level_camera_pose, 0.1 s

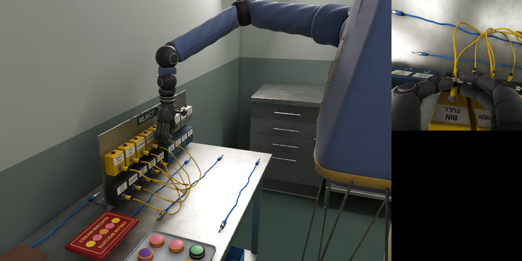R -131 526 1294, -5 100 2, -31 0 -95, 10, tips 0 -18 158, 15 13 160, -15 16 160. Base. Camera 689, -1 35 94, 100 2 0
R467632573495600502469500405010t500500500i500500500m500500500 B500500500

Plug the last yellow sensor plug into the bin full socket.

R468629573496600502469500405026t500493501i500511500m500507500
